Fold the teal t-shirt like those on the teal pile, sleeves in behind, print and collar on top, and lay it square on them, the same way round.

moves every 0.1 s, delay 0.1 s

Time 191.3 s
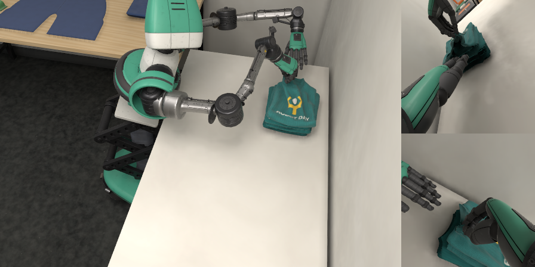C548 R587775578505598520597500477000t516546622i521558626m504552624r487550622l472552609e520748500 L603795628499598481509519598030t555396575i527356597m504346602r482355598l460377585e527762666

L497489533
L496490529
L496491524
L497493518
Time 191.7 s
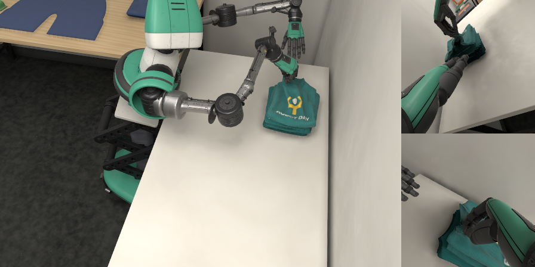C548 R587775578505598520597500477000t516546622i521558626m504552624r487550622l472552609e520748500 L602791640499598481509519598030t555396575i527356597m504346602r482355598l460377585e527759667

L498496510
hold
hold
hold
L498503494500498501500
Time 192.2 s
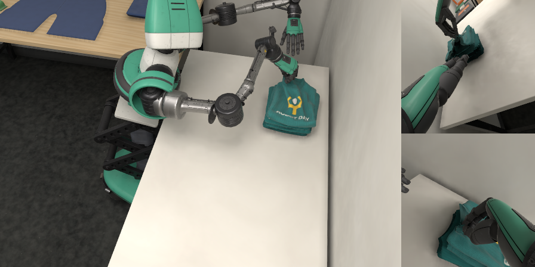C548 R587775578505598520597500477000t516546622i521558626m504552624r487550622l472552609e520748500 L601789644499598482509518598030t555396575i527356597m504346602r482355598l460377585e527758667

L496507488500496502500
L495509483500495503500
L495510479499494503500e491509514
L496511476499493503500
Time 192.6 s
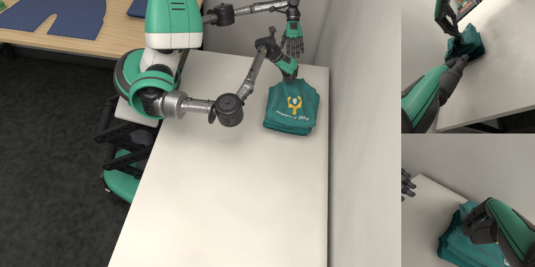C548 R587775578505598520597500477000t516546622i521558626m504552624r487550622l472552609e520748500 L600792639497598482503518598030t555396575i527356597m504346602r482355598l460377585e524762671

L497511476499492504500
L499509477499493504500
L501507479499494503500
L502506482499494502500
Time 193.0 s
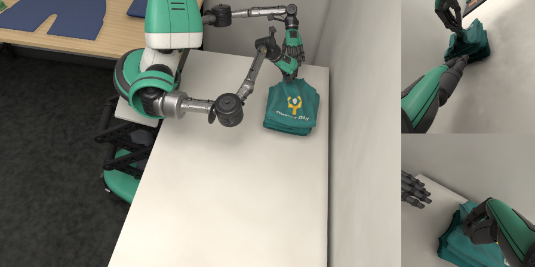C548 R587775578505598520597500477000t516546622i521558626m504552624r487550622l472552609e520748500 L598797629494598481492518598030t555396575i527356597m504346602r482355598l460377585e522765675

L502504486499495502500
L501501492
L500500497
hold
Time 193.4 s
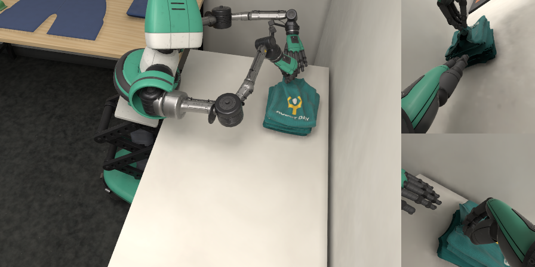C548 R587775578505598520597500477000t516546622i521558626m504552624r487550622l472552609e520748500 L599799623492598480485519597030t555396575i527356597m504346602r482355598l460377585e522767674

hold
hold
hold
L500500497500502501500
L501500494500504501500
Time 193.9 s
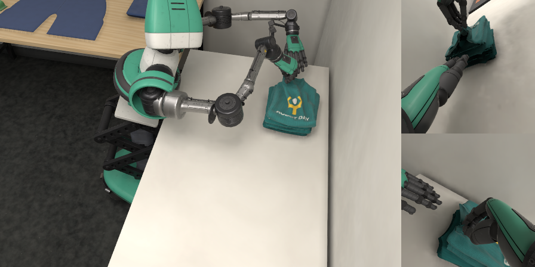C548 R587775578505598520597500477000t516546622i521558626m504552624r487550622l472552609e520748500 L599799623492598480485519597030t555396575i527356597m504346602r482355598l460377585e522767674

L501501488500506502500
L500502483500507502500
L499502478500507502500
L498501476500506502500
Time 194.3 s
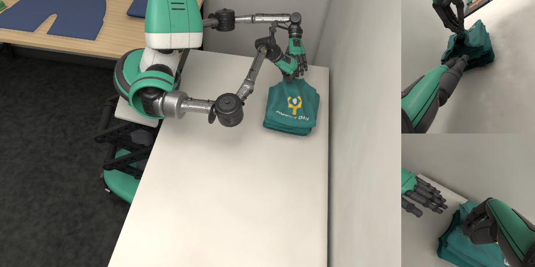C548 R587775578505598520597500477000t516546622i521558626m504552624r487550622l472552609e520748500 L599799617487597480494519598030t555396575i527356597m504346602r482355598l460377585e526766668

L497500475500504501500
L498500475500502500500
L500500474500500500500
L502499475500498500500e504497492
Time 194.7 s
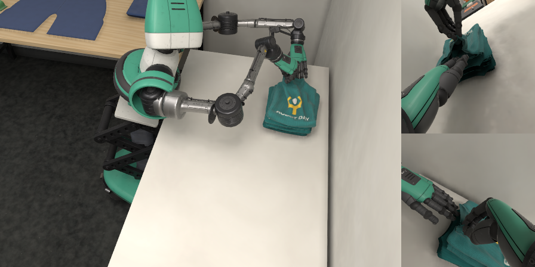C548 R587775578505598520597500477000t516546622i521558626m504552624r487550622l472552609e520748500 L598800606485597481498519598030t555396575i527356597m504346602r482355598l460377585e529767661

L505498476500496500500
L507498479500494500500
L508499482500492500500
L509499484500491500500
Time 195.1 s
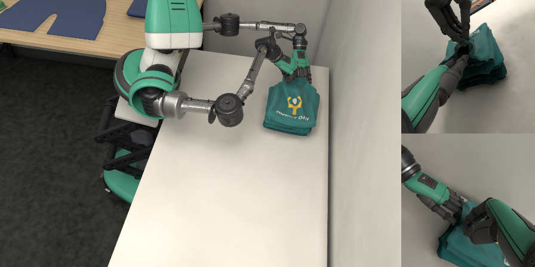C548 R587775578505598520597500477000t516546622i521558626m504552624r487550622l472552609e520748500 L600799596486597481491518598030t555396575i527356597m504346602r482355598l460377585e530766657

L508501487500491499500
L505502489499491499500
L503505493499493500500
L502507497500496500500
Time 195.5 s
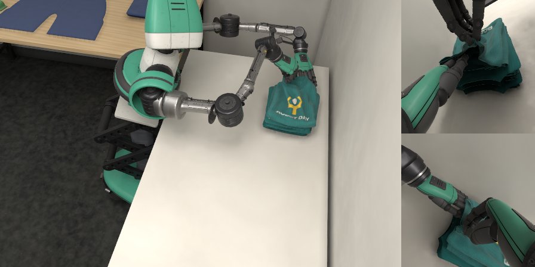C548 R587775578505598520597500477000t516546622i521558626m504552624r487550622l472552609e520748500 L603800591489597479479519596030t555396575i527356597m504346602r482355598l460377585e530767657

L501507498
L500506499
hold
hold
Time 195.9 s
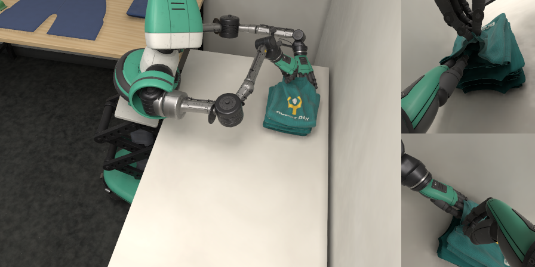C548 R587775578505598520597500477000t516546622i521558626m504552624r487550622l472552609e520748500 L604803590489597478477519595030t555396575i527356597m504346602r482355598l460377585e530768657

L499501500
hold
Lm500501500
L500500500r500501500
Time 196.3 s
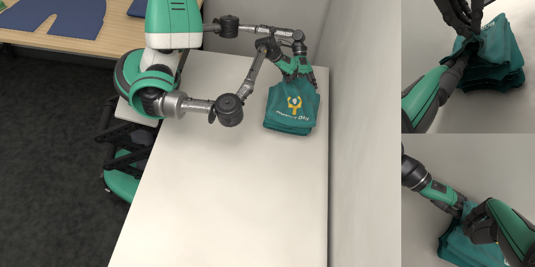C548 R587775578505598520597500477000t516546622i521558626m504552624r487550622l472552609e520748500 L604803590490597478477519595030t555396575i527356597m504346602r482355597l460377585e530768657

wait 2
Lr501501500
hold
Lm500501501r500501501
Lr500502503
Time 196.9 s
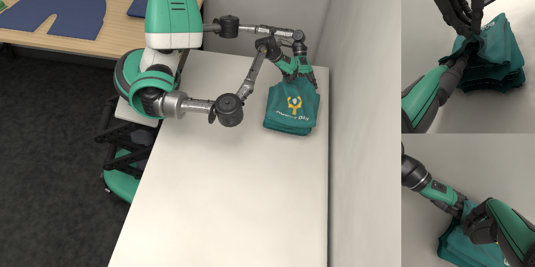C548 R587775578505598520597500477000t516546622i521558626m504552624r487550622l472552609e520748500 L604803590489597478477519595030t555396575i527356597m504346601r483355596l460377585e530768657

L500501500
L499501501m500501502r500501502
Lr500500501
L497500501
L496500501
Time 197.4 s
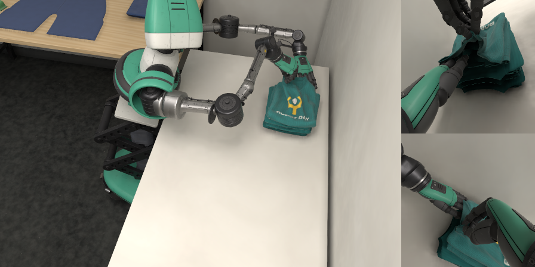C548 R587775578505598520597500477000t516546622i521558626m504552624r487550622l472552609e520748500 L603803591490597478477519595030t555396575i527356597m504346601r482355597l460377585e530769658

L494501502
L492501502
L492500503r500502502
L492500502m501502502
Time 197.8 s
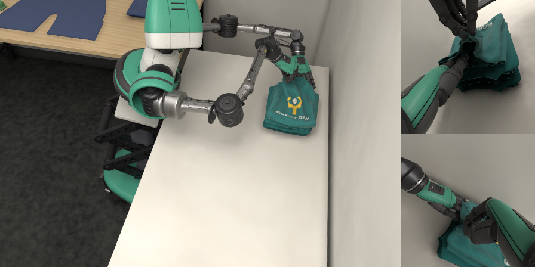C548 R587775578505598520597500477000t516546622i521558626m504552624r487550622l472552609e520748500 L601804591490597478476519595030t555396575i527356597m504346601r482354597l460377585e529769661

L492500502
L492501502
L493501503m501502502
L494500502r501502502
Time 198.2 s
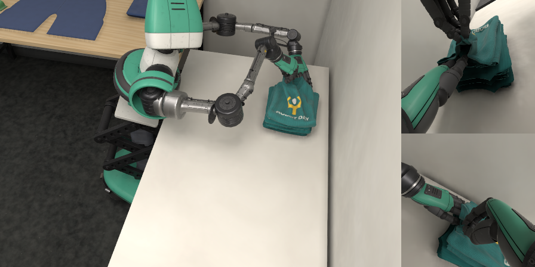C548 R587775578505598520597500477000t516546622i521558626m504552624r487550622l472552609e520748500 L598804592490597478476519595030t555396575i527356597m504346601r482355597l460377585e527770664

L495500501m501502503
hold
hold
Lm502503503
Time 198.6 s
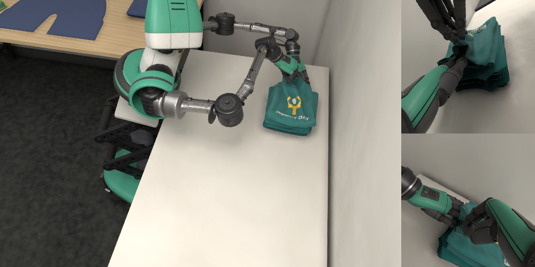C548 R587775578505598520597500477000t516546622i521558626m504552624r487550622l472552609e520748500 L597804593490597478476519595030t555396575i527356597m504346602r482355597l460377585e526771667

hold
L499501500r501501502
L498501500
L496501501
L495501501
L494501502r501502502
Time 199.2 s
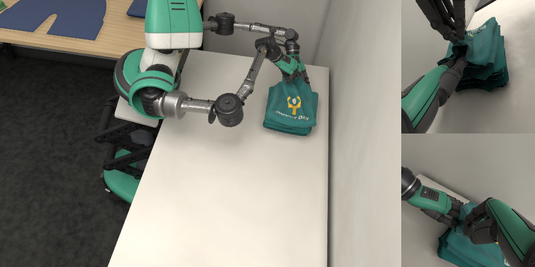C548 R587775578505598520597500477000t516546622i521558626m504552624r487550622l472552609e520748500 L596804593490597478476519595030t555396575i527356597m505347602r482355597l460377585e525771667

L493501502
L492501502
L493501502
L495501501
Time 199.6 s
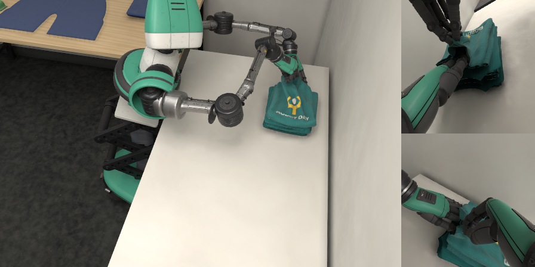C548 R587775578505598520597500477000t516546622i521558626m504552624r487550622l472552609e520748500 L593804594490597478476519595030t555396575i527356597m505347602r483355598l460377585e524771670

L498500500m500501501
Lm499500500
hold
Lm499499499
L499499500
L499496501
